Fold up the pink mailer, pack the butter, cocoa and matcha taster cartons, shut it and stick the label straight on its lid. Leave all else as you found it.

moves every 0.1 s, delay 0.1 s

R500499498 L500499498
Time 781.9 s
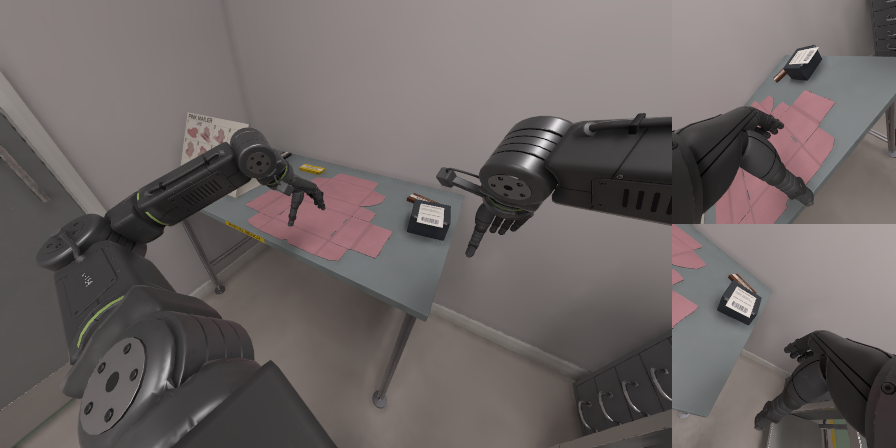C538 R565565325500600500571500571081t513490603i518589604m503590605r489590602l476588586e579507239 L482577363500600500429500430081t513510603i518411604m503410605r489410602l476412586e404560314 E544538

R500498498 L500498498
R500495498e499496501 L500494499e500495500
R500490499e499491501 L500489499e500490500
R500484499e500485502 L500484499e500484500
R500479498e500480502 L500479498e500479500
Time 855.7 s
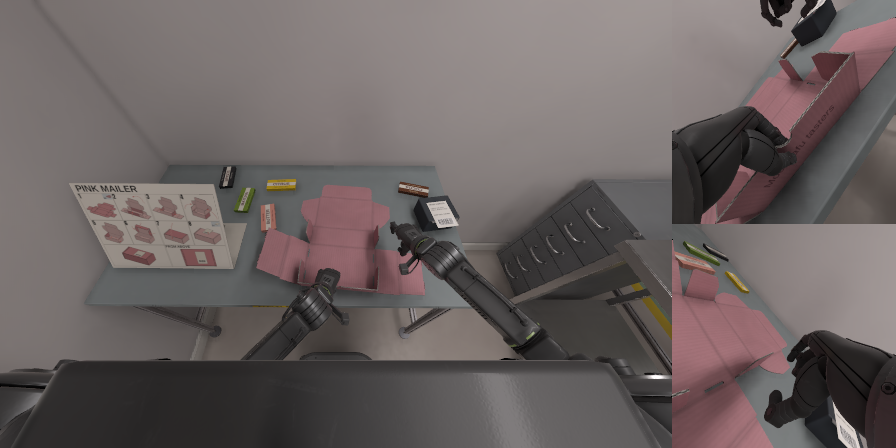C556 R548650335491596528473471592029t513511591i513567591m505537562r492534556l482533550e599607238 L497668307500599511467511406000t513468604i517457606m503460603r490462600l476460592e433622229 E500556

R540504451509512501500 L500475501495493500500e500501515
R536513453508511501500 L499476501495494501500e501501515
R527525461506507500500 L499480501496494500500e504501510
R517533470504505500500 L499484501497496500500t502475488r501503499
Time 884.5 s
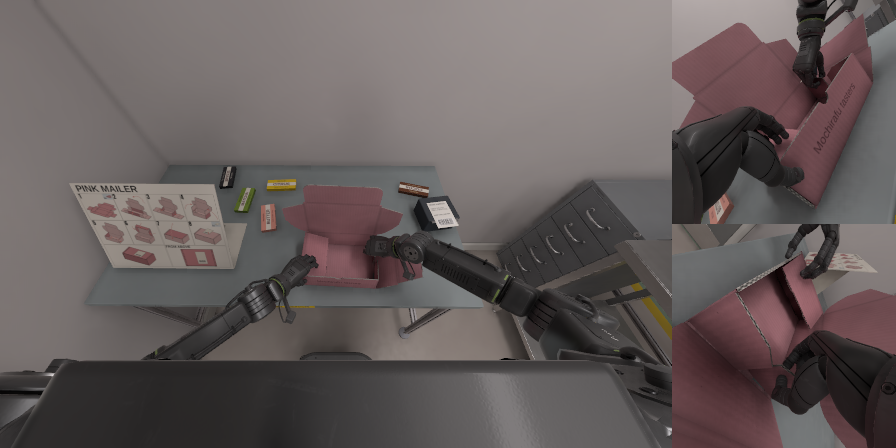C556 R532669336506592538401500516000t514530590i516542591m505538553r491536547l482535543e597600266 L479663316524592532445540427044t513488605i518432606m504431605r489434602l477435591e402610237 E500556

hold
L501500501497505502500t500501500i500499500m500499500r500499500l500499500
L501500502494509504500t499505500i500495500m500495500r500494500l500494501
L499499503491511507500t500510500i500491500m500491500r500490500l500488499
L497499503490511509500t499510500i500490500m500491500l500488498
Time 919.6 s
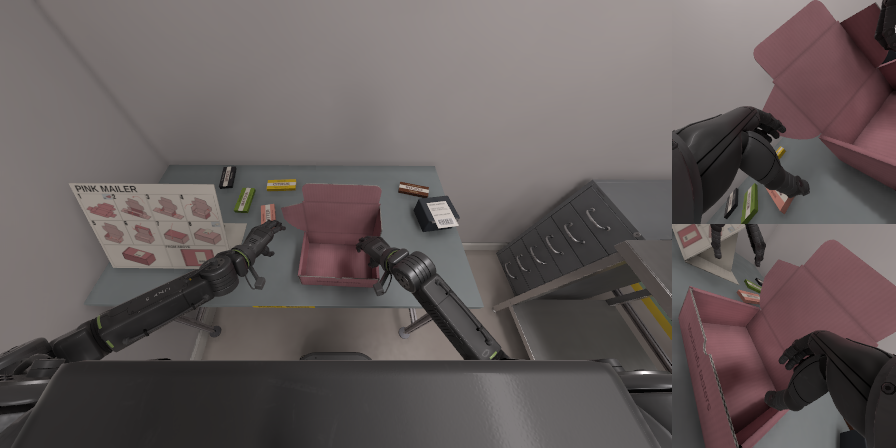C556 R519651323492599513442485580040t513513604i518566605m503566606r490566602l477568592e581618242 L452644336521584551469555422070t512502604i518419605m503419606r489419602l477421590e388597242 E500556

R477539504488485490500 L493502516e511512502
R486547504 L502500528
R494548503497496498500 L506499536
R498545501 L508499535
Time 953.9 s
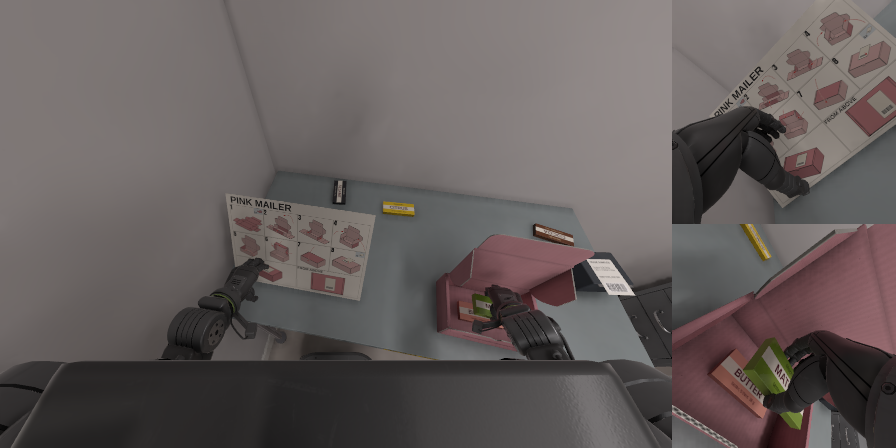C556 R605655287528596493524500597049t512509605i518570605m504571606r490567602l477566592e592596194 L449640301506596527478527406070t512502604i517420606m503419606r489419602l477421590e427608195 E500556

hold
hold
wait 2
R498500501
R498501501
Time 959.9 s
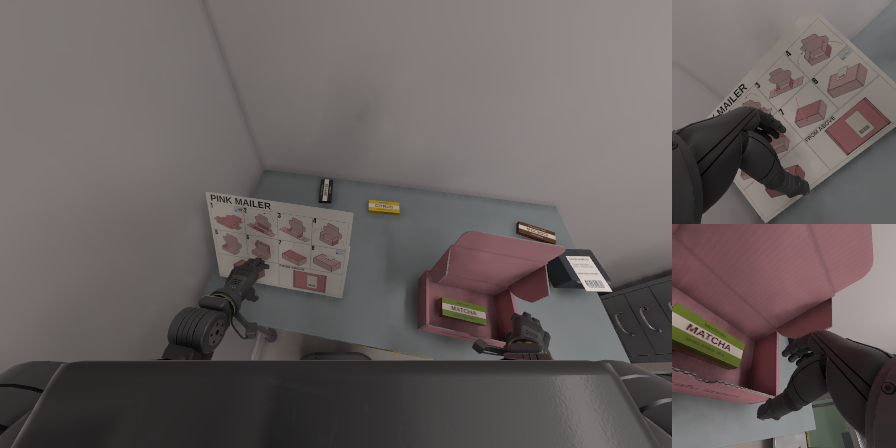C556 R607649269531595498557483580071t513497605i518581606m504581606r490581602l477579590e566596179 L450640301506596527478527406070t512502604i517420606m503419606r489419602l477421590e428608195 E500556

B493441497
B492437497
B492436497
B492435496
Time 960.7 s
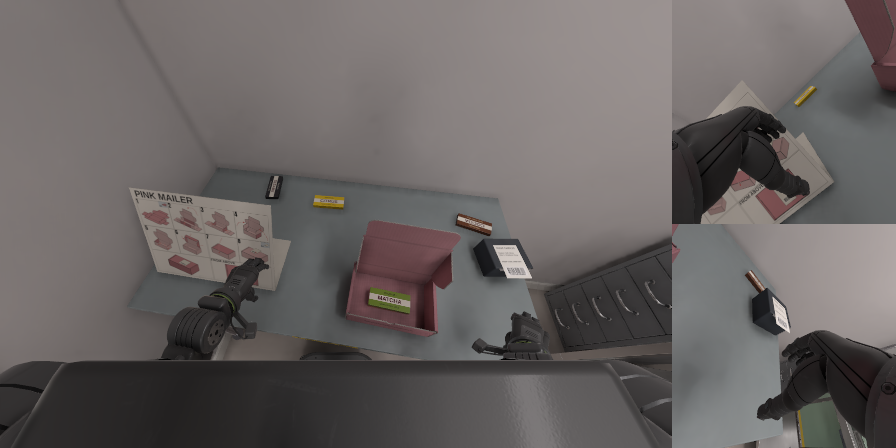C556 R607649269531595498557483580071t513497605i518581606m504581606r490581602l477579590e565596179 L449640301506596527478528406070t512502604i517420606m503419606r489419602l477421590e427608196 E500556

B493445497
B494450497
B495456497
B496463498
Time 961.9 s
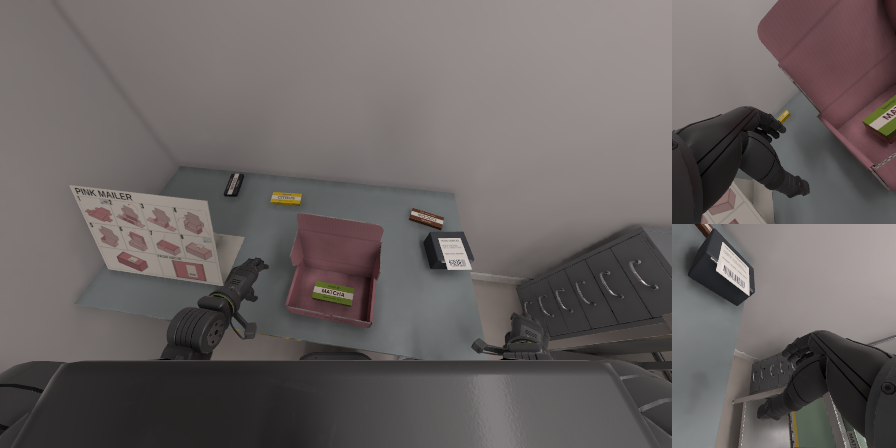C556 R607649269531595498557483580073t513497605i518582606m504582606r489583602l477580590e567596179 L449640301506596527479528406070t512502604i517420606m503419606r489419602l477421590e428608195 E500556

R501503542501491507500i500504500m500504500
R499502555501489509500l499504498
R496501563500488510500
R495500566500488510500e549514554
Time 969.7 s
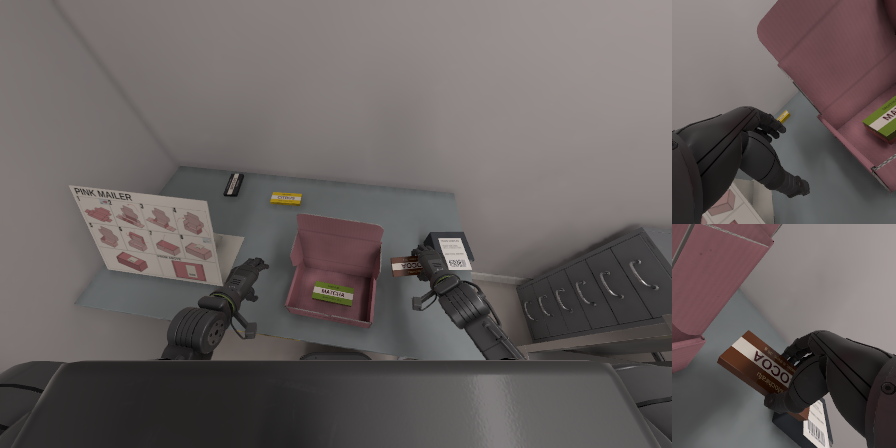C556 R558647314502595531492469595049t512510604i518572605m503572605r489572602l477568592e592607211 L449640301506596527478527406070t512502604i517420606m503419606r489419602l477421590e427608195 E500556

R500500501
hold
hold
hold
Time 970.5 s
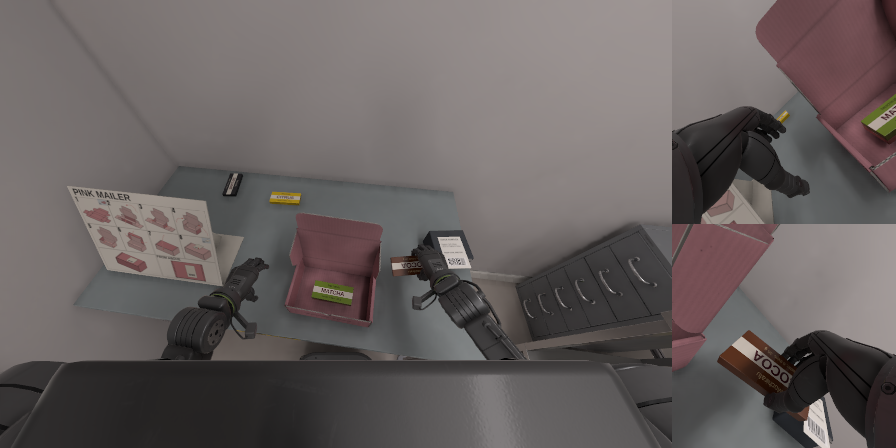C556 R558647314501595531492469595049t512510604i518572605m503572605r489572602l477568592e592607211 L449640300506596526478527406070t512502604i517420606m503419606r489419602l477421590e427608194 E500556

B460527468
B454530464
B452531464
B456529466
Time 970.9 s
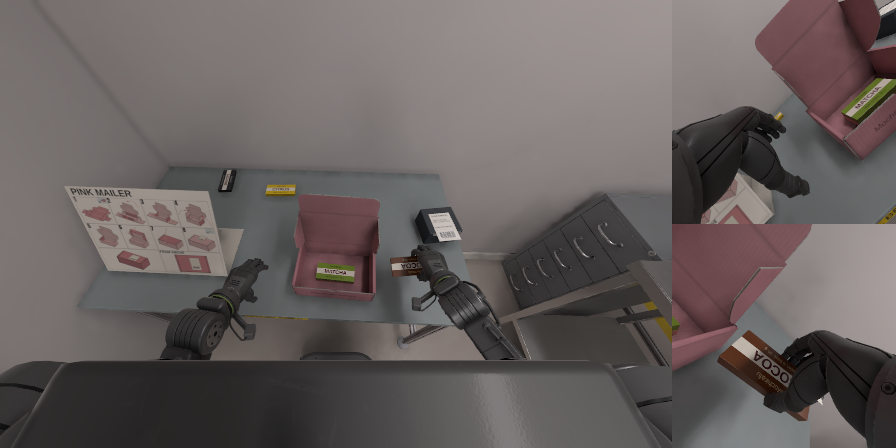C556 R558646314502595532492469595049t512510604i518572605m503572605r489572602l477568592e594607215 L449640301506596527478528406070t512502604i517420606m503419606r489419602l477421590e429608197 E500556

B463525471
R501502504 B474517479
B487509490
hold
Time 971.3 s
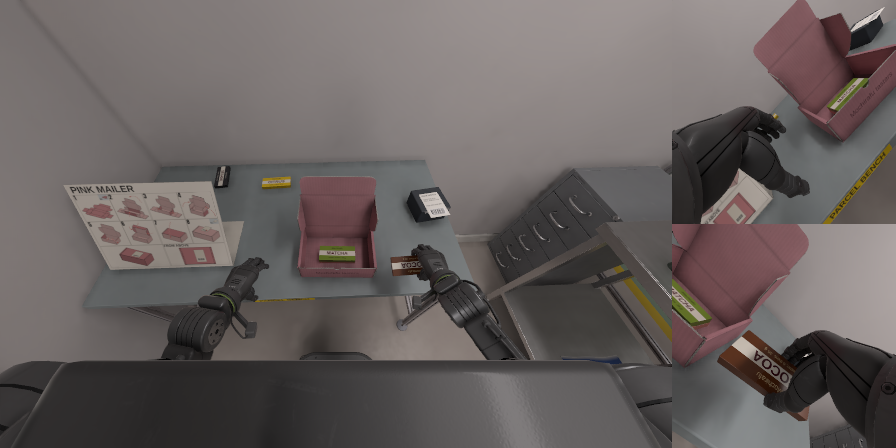C555 R559646316502595532492468595049t512510604i518572605m503572605r489572602l477568592e593607214 L450640302507596527479528406070t512502604i517420606m503419606r489419602l477421590e429609198 E500556

hold
hold
hold
hold
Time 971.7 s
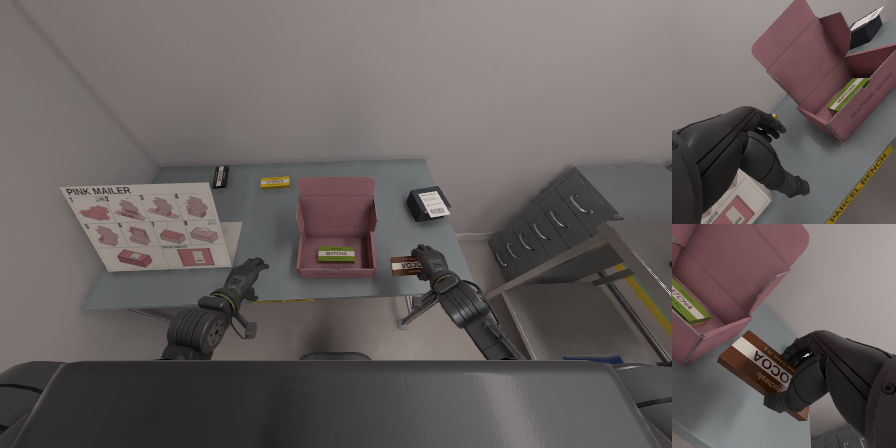C556 R558647314502595531492469595049t512510604i518572605m503572605r489572602l477568592e591607210 L449640301506596526478527406070t512502604i517420606m503419606r489419602l477421590e427608194 E500556

hold
hold
hold
R490500504499500501500
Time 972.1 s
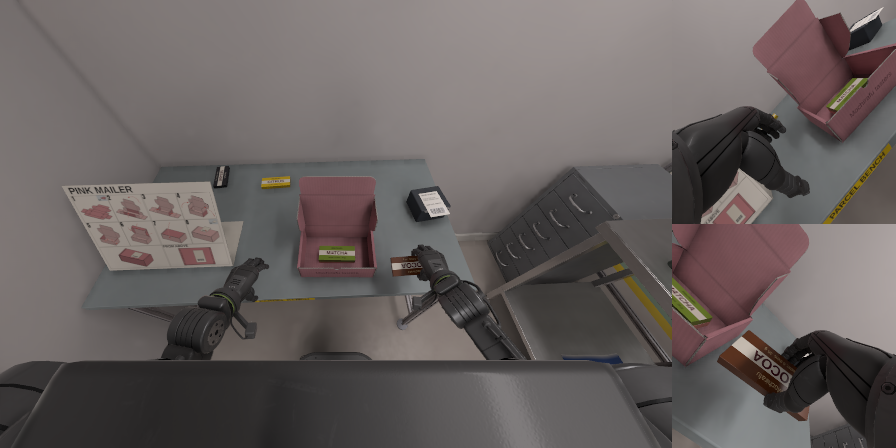C556 R558647314502595531492469595049t512510604i518572605m503572605r489572602l477568592e592607211 L449640301506596527478528406070t512502604i517420606m503419606r489419602l477421590e427608195 E500556

R478499507497501501500
R462498512495501502500
R451498516494501503500
R444499518493501504500
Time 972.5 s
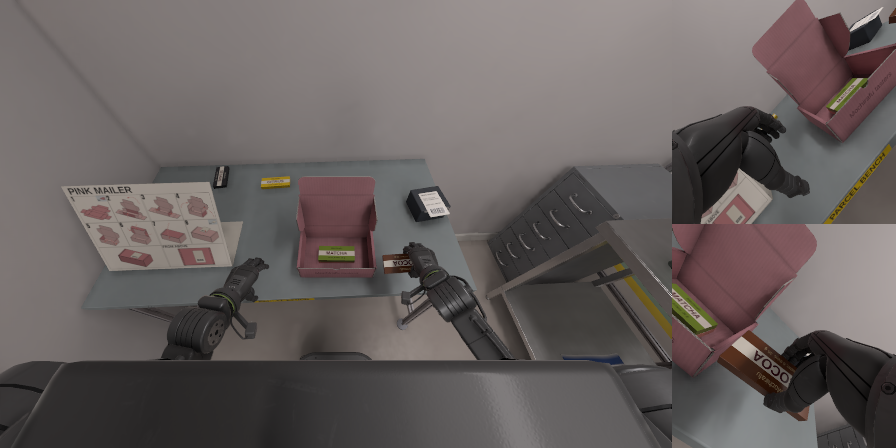C556 R550647317501596528494472596049t512510604i518572605m503572605r489572602l477568592e588611215 L449640301506596527478527406070t512502604i517420606m503419606r489419602l477421590e427608195 E500556

R442500520493502504500
R441501520493502504500
R441501521492502504500e453517539
R442502522492501505500e465511547
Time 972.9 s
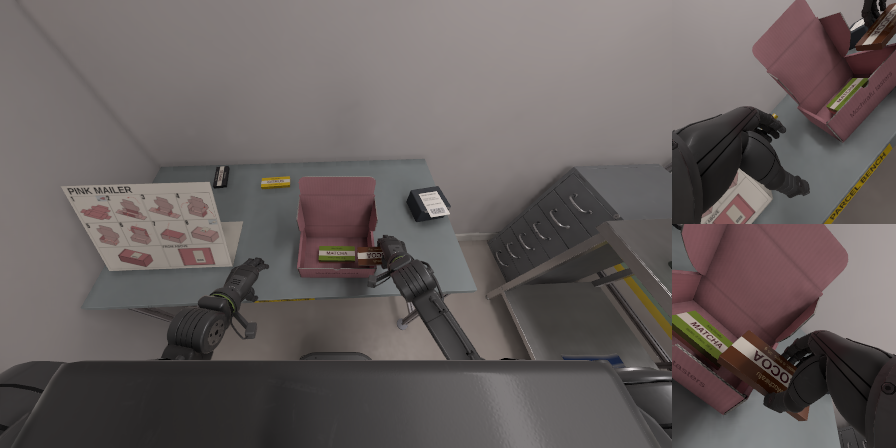C556 R529648324496598519497481598049t512510604i518572605m503572605r489572602l477568592e569621229 L449640301506596527479527406070t512502604i517420606m503419606r489419602l477421590e428608195 E500556

R444504523491501505500e476505554
R448508523491502504500e475502551
R454511523491502504500
R462516523491502503500
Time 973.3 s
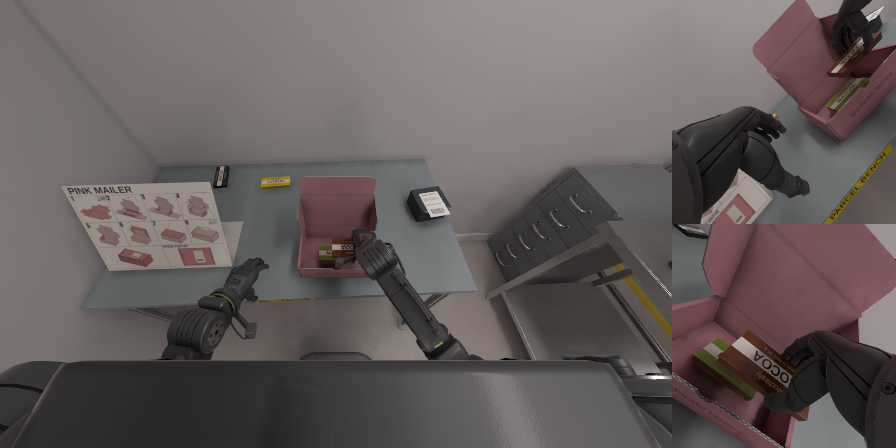C556 R511650332492599509500491600049t512510604i518572605m503572605r489572602l477568592e559623245 L449640301506596527479527406070t512502604i517420606m503419606r489419602l477421590e428608195 E500556

R471520522491501503500
R483525515493501502500e488496524
R493529508e503496517
R500532502e513496512
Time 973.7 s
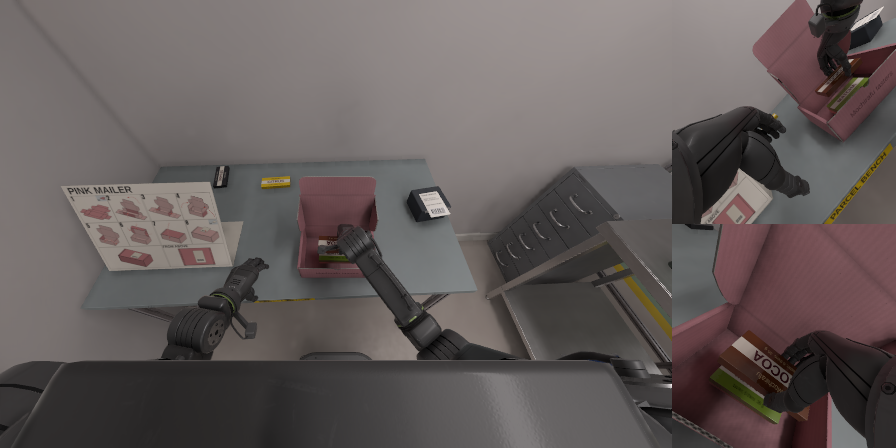C556 R503658338490599500502500600049t512510604i518572605m503572605r489572602l477568592e554621254 L449640301506596527479527406070t512502604i517420606m503419606r489419602l477421590e428608195 E500556

R502532500e514497509
R502525499e510498506
R501517499
R501509499
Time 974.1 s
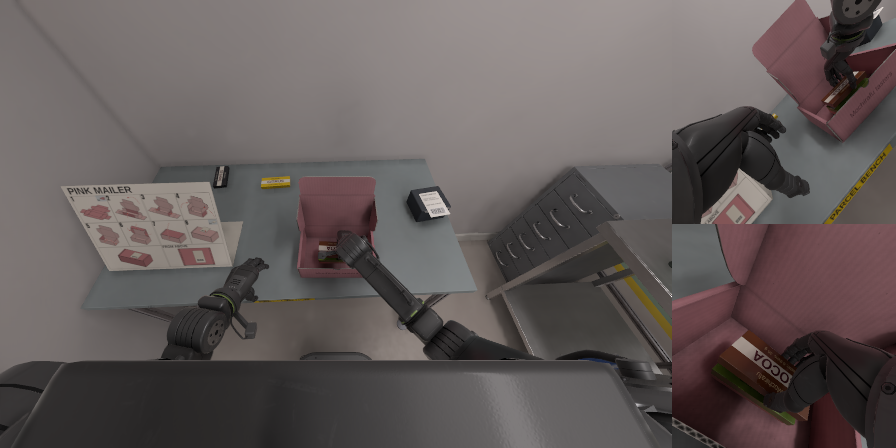C556 R503667338490599500502501600049t512510604i518572605m503572605r489572602l477568592e557621257 L449640301506596527478527406070t512502604i517420606m503419606r489419602l477421590e427608195 E500556

R500505499
hold
hold
R501501499
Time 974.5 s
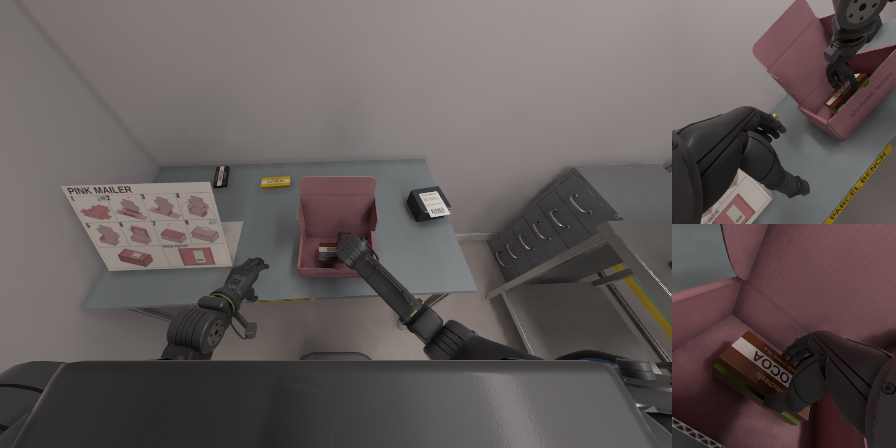C556 R503668338490599500502500600049t512510604i518572605m503572605r490572602l477568592e557621257 L449640301506596527478527406070t512502604i517420606m503419606r489419602l477421590e428608195 E500556

Rt500524496r501497499
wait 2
R501500498t500512499i500493500m500496500r500498500 Lt500493500i500504500m500505500r500506500l500506502
Rt500500499i500499500m500499500r500500501e506498503 Lt500488500i500510500m500511500r500511500l500512502
Rt500499500i500501500m500501500r500501500l500501500 Lt500487500i500510500m500512500r500512500l500512501
R501497498t500499500i500502500m500502500r500502500l500502500e509497506 Lt500488500i500510500m500512500r500512500l500508499
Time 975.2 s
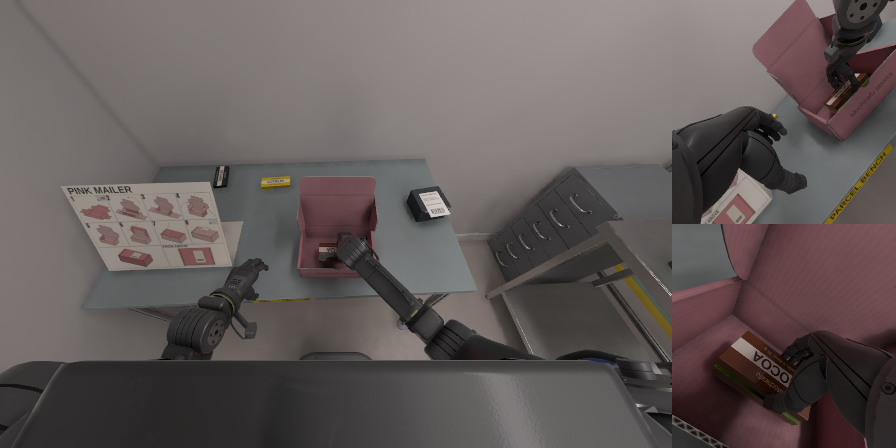C556 R503668338490599500502500600053t512508604i518573605m503573605r490573602l477568592e558620258 L449640301506596527479527406050t512491604i517428606m503429606r489429602l477433593e428608195 E500556

R500487497501499500500t500499500i500502500m500502500r500502500l500503500e509498504 Lt500496500i500509500m500505500r500505500l500501499
R500473496504498499500t500498500i500503500m500503500r500503500l500502500e511498501 Lt500497500i500504500m500505500r500504500l500501500
R502456491510496498500t500492500i500506500m500506500r500506500l500509498e515500492 Lt500501500m500501500r500502500
R505443485516493497500t500493500i500504500m500505500r500504500e518502482 Lt501492499i500504499m500504499
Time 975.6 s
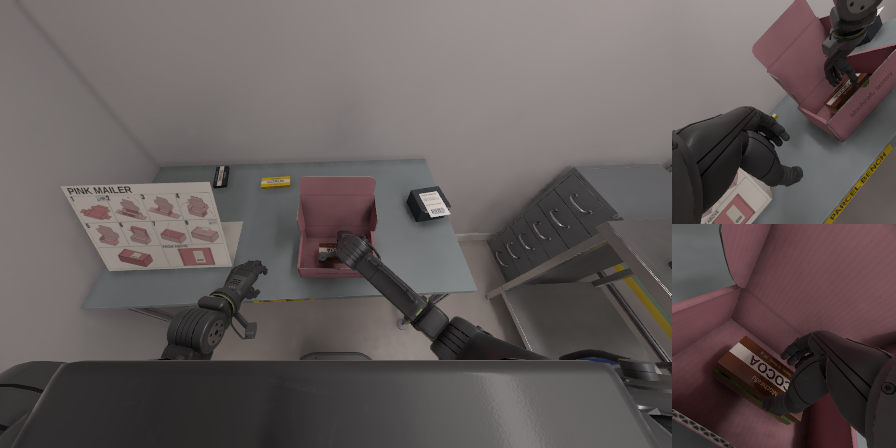C556 R503661337491599504500496600060t512505604i518577605m503577605r490577602l477573591e562620258 L449640301506596527479527406038t512486604i517435606m503436606r489436602l477435592e428608195 E500556

R510437477518493496500t500496500i500501500m500501500e523502477 Lt500499500i500502500m500501500
R514435473518494496500 Lt500495499i500504499m500503499
R516435473516496496500 Lt500502500i501500500m501500500
R515435477515497497500e515500482 Lm500499500
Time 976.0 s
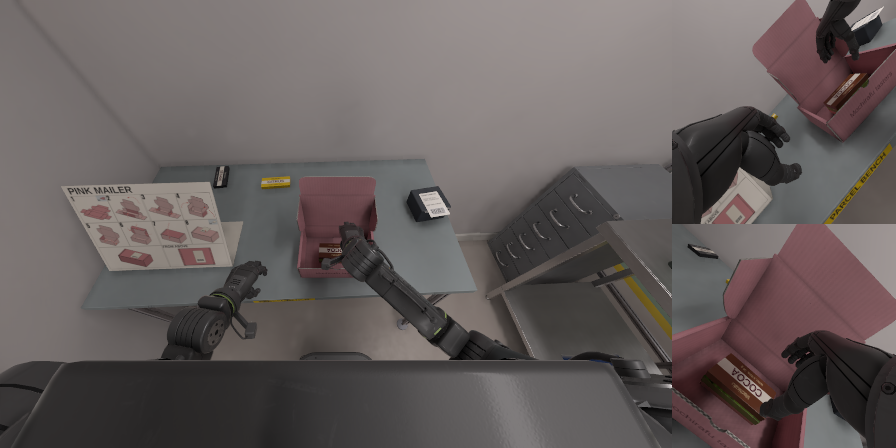C556 R507640330494597524492476597065t512501604i518578605m503578605r490579602l477579590e569620251 L449640301506596527478527406031t513482604i518439605m503438605r489437602l477436592e427608195 E500556

R511435492515499498500e500502491 Li500499500m500499500
R505436509514501499500
R499439526514504500500
R494442537513505500500 L501500501
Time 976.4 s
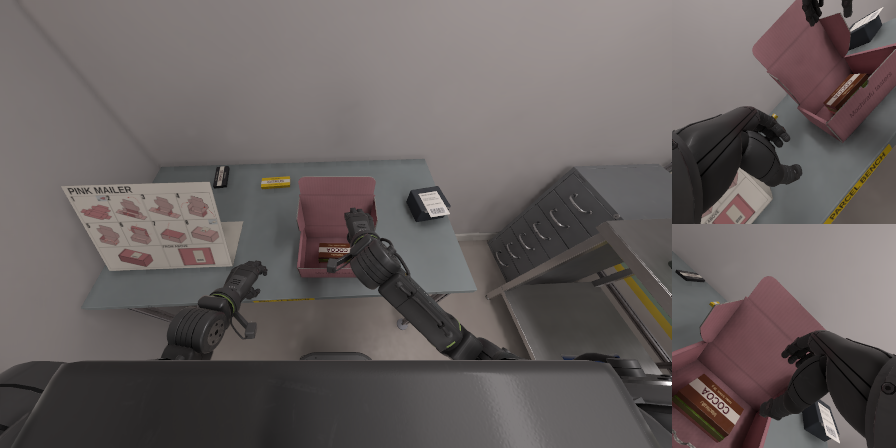C556 R509621330496593537491463592065t512501604i518578605m503578605r490579602l477579590e569620249 L449640301506596527478527406034t513484604i518438605m503437605r489437602l477436592e427608195 E500556

R491445543512506500500 L509503507498501500500
R490446544512506500500 L519506514496503501500e503515523
R491446545512506501500 L532510522493504502500e505523539
R491450543511506501500 L541514529491505503500e504527553
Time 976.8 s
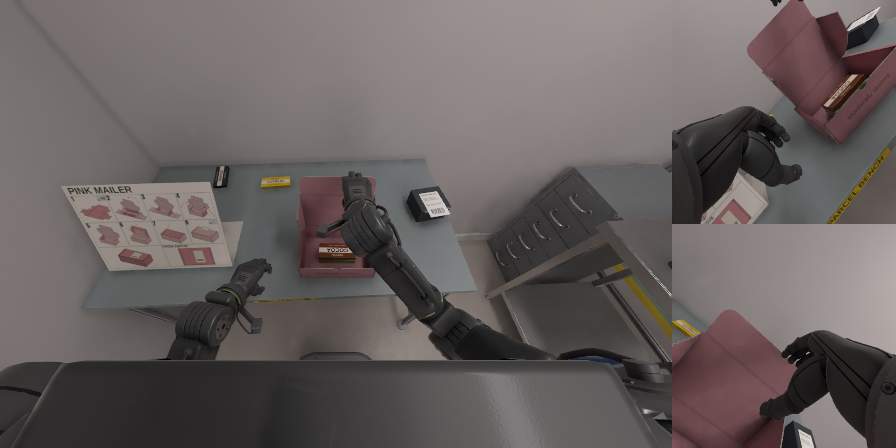C556 R507600346499586551498449586065t512501604i518578605m503578605r490579602l477579590e558617266 L455642305506597523476524406034t513484604i518438605m503437605r489437602l477436592e429613201 E500556

R494470535508504501500 L547515534490506503500e505527562
R497493526 L549516535490506503500e502523567
R500510519 L546516531491506503500e503516562
R501517514 L541516524493505502500e501510554
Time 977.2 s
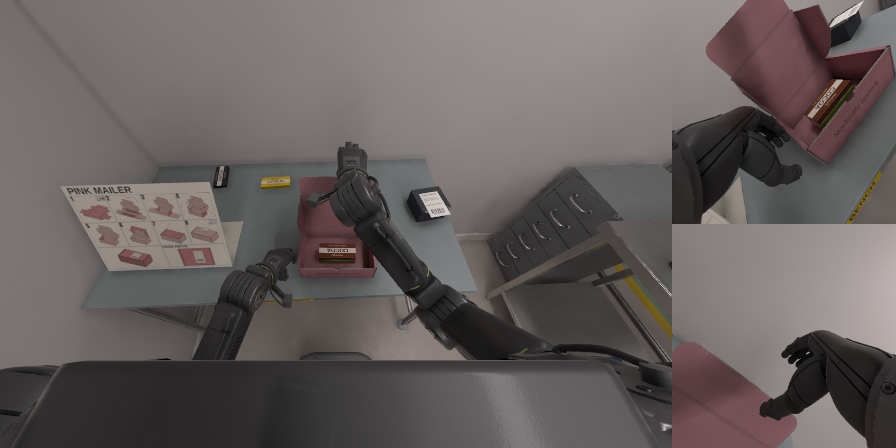C556 R505594357501582557501443582065t512501604i518578605m503578605r490579602l477579590e554614273 L470648315503599511469512406034t513484604i518438605m503437605r489437602l477436592e431621221 E500556

R501519509501500500500 L533517515495503501500e504506537
R501521504 L526517508497502500500
R500522501 L516512502499501500500
R500522499 L508506500
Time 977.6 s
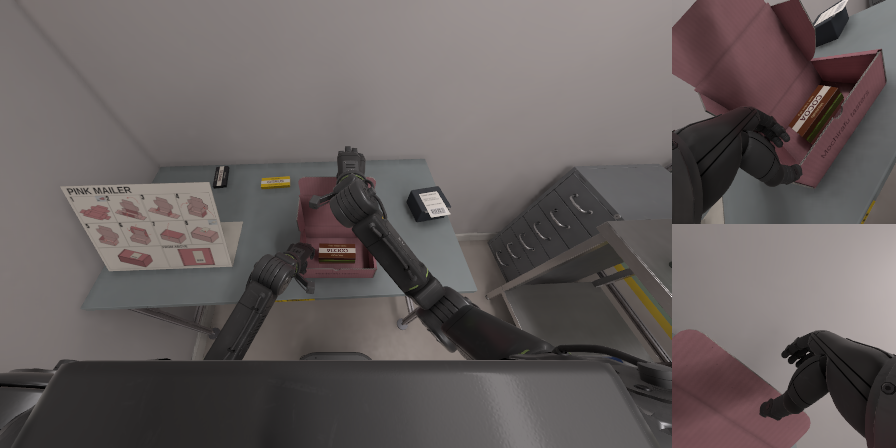C556 R505601360501582557501443582065t512501604i518578605m503578605r490579602l477579590e555615271 L479654319502600506466507406034t513484604i518438605m503437605r489437602l477436592e433622231 E500556

R500519498
R501514499
R501509499
hold
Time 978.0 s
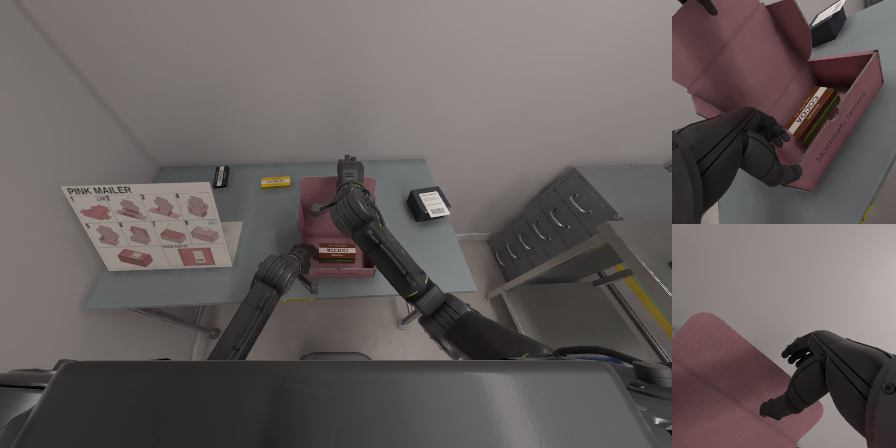C556 R505607360501582557501443582065t512501604i518578605m503578605r490579602l477579590e556616268 L480654319502600507466507406034t513484604i518438605m503437605r489437602l477436592e433622231 E500556

hold
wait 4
R500498498 L500499498
hold
hold
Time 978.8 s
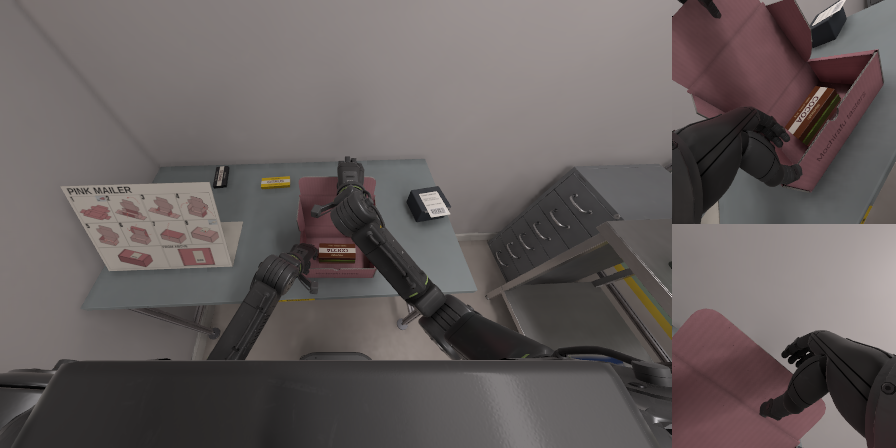C556 R505607360501582557501443582065t512501604i518578605m503578605r490579602l477579590e556616268 L480654319502600507466507406034t513484604i518438605m503437605r489437602l477436592e433622231 E500556

hold
hold
Rt501505500i500495500m500495500r500495500l500489502 L501510497t500496500i500504500m500504500r500505500l500504500
L502521496
Rt500505500i500495500m500495500r500495500 L502527496i500504500m500504500r500505500l500504500e496499498
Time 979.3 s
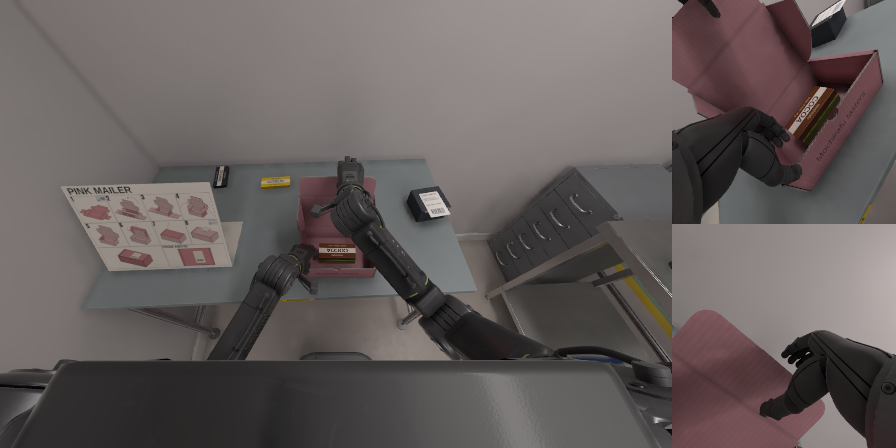C556 R505607360501582557501443582060t512503604i518575605m503575605r490576602l477573591e556616268 L480656319502600507466507406030t513482604i518440605m503439605r489439602l477438592e433622230 E500556

Rt500505500i500495500m500495500r500495500l500494500 L501526497t500497500i500504500m500504500r500505500l500504500e495499500
Rt500505500i500495500m500495500r500495500l499495500 L500519498t500497500i500504500m500504500r500505500l500504500
Rt500505500i500495500m500495500r500495500l499495500 L500512499i500504500m500504500r500505500l500505500
Rt500505500i500495500m500495500r500495500l500495500 Lt500497500i500504500m500504500r500505500l500505500
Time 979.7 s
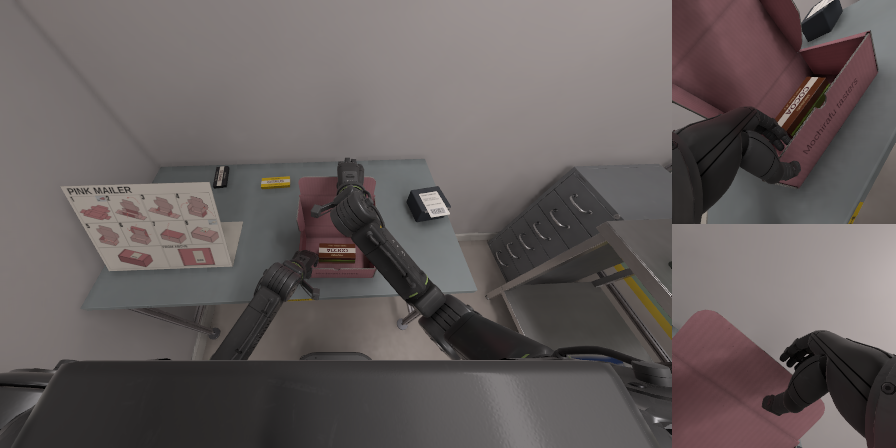C556 R505607360501582557501443582049t513508604i518570605m504570606r490571602l477565592e556616268 L480663318502600507466507406023t513479604i518444605m503444605r489445602l477442592e432622230 E500556

Rt500505500i500495500m500495500r500495500l500495500 Lt500497500i500504500m500504500r500505500l500505500
Rt500504500i500495500m500495500r500495500l500495500 Lt500497500i500504500m500504500r500505500l500505500
Rt500504500i500495500m500495500r500495500l500495500 Lt499497500i500504500m500504500r500505500l500506500
Rt500504500i500495500m500494500r500495500l500495500 Lt499496500i500504500m500504500r500505500l500506500
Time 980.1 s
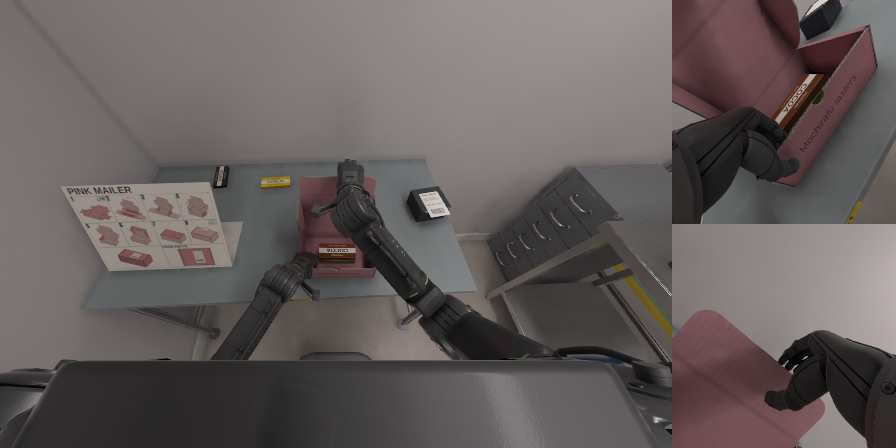C556 R505607360501582557501443582038t513514604i518564605m504564606r490564602l477559592e555616268 L480665318502600507466507406015t513476604i518449605m503449605r489451602l477448592e432622230 E500556

Rt500504500i500495500m500494500r500495500l500495500 Li500504500m500504500r500506500l500506500
Rt500505500i500495500m500494500r500495500l500495500 Lt500496500i500504500m500505500r500504500
Rt500505500i500495500m500494500r500495500l500495500 Lt500496500i500505500m500505500
Rt500505500i500495500m500494500r500495500l500495500 Lt500496500i500505500m500505500
